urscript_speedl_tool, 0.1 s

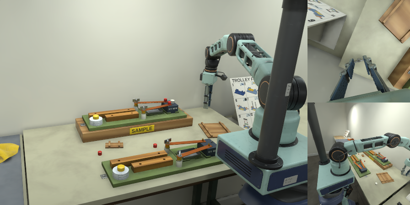R 318 574 1559, 0 100 1, -43 1 -90, 35. Base. Camera 627, 1 35 94, 100 -4 0

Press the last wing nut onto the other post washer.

speedl(in_tool([0.000, 0.000, 0.000, 0.00, 0.00, 0.00]), a=5)
rq_move(207)
set_base([-0.129, -0.011, 0.00])
